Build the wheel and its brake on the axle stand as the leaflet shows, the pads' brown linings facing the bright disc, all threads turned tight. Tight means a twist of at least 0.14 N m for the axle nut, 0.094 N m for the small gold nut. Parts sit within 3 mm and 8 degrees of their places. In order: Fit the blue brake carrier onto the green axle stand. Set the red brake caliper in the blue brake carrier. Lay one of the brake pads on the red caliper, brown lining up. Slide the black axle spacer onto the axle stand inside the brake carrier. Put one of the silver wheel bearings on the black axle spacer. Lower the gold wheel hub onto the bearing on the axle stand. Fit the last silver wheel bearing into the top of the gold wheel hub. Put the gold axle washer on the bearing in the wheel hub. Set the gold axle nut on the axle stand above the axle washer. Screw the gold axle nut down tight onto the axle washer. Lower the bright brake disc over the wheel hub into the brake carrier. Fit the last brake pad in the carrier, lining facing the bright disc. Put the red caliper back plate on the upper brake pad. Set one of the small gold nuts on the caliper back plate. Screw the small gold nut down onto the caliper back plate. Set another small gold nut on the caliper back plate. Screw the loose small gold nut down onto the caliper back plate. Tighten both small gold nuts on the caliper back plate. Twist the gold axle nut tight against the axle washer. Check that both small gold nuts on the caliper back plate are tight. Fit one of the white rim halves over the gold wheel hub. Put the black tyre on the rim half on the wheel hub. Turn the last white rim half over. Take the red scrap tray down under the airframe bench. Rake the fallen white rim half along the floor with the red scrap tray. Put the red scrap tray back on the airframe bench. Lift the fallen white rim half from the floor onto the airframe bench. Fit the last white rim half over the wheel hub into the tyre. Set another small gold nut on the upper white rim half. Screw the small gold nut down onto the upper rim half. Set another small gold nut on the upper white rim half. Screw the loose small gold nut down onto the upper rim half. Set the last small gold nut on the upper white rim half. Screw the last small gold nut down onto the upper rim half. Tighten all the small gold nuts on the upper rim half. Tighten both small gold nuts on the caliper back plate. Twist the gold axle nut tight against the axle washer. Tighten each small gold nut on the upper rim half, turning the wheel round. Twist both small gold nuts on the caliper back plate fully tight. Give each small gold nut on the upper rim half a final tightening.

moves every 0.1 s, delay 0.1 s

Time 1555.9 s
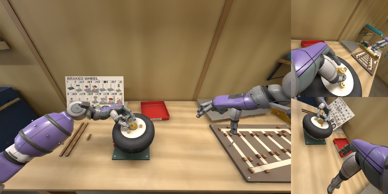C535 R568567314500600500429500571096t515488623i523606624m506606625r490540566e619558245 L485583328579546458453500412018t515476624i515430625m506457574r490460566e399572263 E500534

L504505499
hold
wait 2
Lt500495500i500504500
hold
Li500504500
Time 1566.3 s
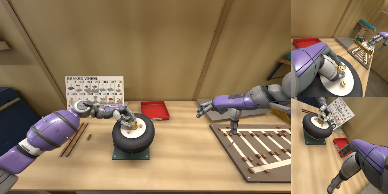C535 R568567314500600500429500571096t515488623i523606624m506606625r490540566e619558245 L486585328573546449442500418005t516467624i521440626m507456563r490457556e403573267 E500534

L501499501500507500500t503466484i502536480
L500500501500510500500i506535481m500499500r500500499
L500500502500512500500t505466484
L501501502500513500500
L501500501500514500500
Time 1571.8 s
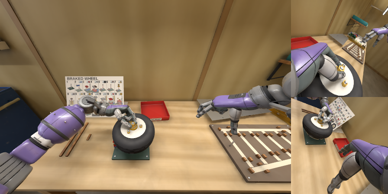C535 R568567314500600500429500571096t515488623i523606624m506606625r490540566e619558245 L486585328565546440432500427006t515469624i515439626m506456574r490460565e408572273 E500534

Lm500500497r500500497
Lt500485495i501515495m500500497r500500497
Lm500500497r500500497
Lm500500497r500499497
hold
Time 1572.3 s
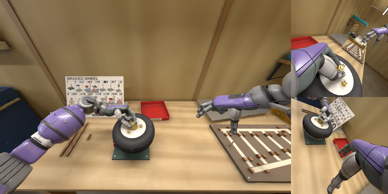C535 R568567314500600500429500571096t515488623i523606624m506606625r490540566e619558245 L486585328565546439432500427005t515467625i515439626m506456569r490460560e408572273 E500534

Lm500500497r500499498
hold
Lm500500497r500499498
hold
hold
Lm500499498r500499499
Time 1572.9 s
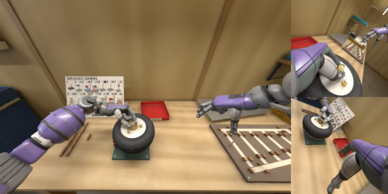C535 R568567314500600500429500571096t515488623i523606624m506606625r490540566e619558245 L486585328565546440432500427005t515467625i515439626m507456564r490458556e408572273 E500534

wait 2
Lt502476491i504523490m500500501r500500501
L500500500500502500500t504465484i507533483
L501500501500505500500t504464483i507534482
L501500501500507500500
L501500501500509500500r500500499
L502500501500512500500m500500499
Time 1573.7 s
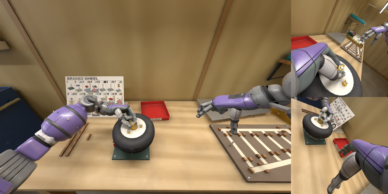C535 R568567314500600500429500571096t515488623i523606624m506606625r490540566e619558245 L486585328562546436428500431005t516467624i516440625m507455563r490457557e410572275 E500534

L502500502500514500500
L502499501500514500500
L501499501500514500500
L501499501500514500500
L501499500500513501500
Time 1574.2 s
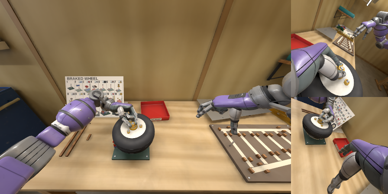C535 R568567314500600500429500571096t515488623i523606624m506606625r490540566e619558245 L486585328546546424414500449005t517468625i516440625m507455562r490457556e419569284 E500534

L501499500500512501500t501463482
L501499500500512500500
L501499500500510500500
hold
L500499499500503501500t499462481
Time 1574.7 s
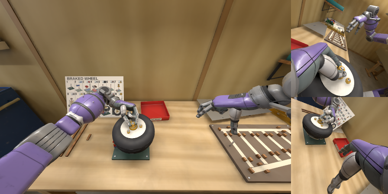C535 R568567314500600500429500571096t515488623i523606624m506606625r490540566e619558245 L487585328531546416406501466006t519469625i516440625m507455562r490457556e430564291 E500534

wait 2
Lt498470488i505525489
Lt499489497i502509497
Lt500501500i500499500
Lt500501500i500499500
Lt500501500i500499500
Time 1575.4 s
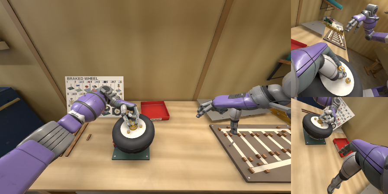C535 R568567314500600500429500571096t515488623i523606624m506606625r490540566e619558245 L487585328529546416405500468010t518471625i515438625m507455562r490457556e430563292 E500534

Lt500502500i500499500
Lt500506499i500496500m500500502r500501502
Lt498506499i500492500r500501505
Lt498503499m500501507r500503506
Lt498500500i500498500m500500506r500502506
Lt498499500i500502500m499500506r500501505
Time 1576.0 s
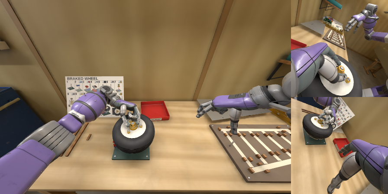C535 R568567314500600500429500571096t515488623i523606624m506606625r490540566e619558245 L487585328528546416405500468019t517477625i515430625m507455566r490459560e431563292 E500534

Li500502500m499501505
Lr500500502
Lm500500502
Lm500500501
L500499500
L499494500m500500501
L498488501501499500500
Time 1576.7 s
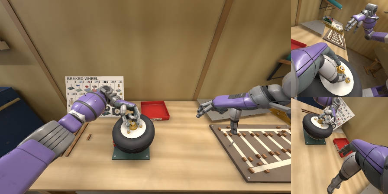C535 R568567314500600500429500571096t515488623i523606624m506606625r490540566e619558245 L487585328528546416405500468017t515476625i515431625m506457574r490460566e431563292 E500534

L495489507506495502500
L492494511510492504500
L493497509508494504500
hold
hold
